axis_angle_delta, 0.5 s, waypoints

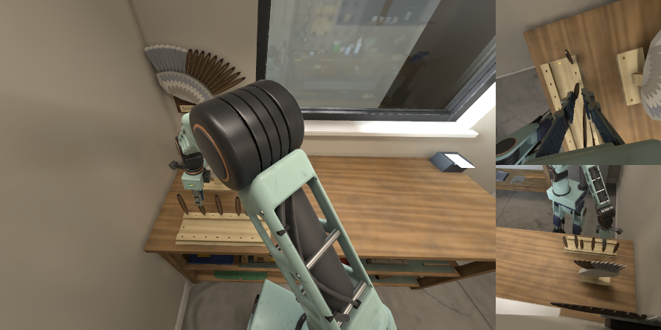R 264 503 157, -4 9 -100, 93 38 0, 19. Base. Head 24 45. Camera -6 168 737, 65 29 -71, 41 -91 0

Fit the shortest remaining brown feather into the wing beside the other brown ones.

position: 0.0 0.0 0.0; gripper: 0.0
base: 0.0 0.0 0.0
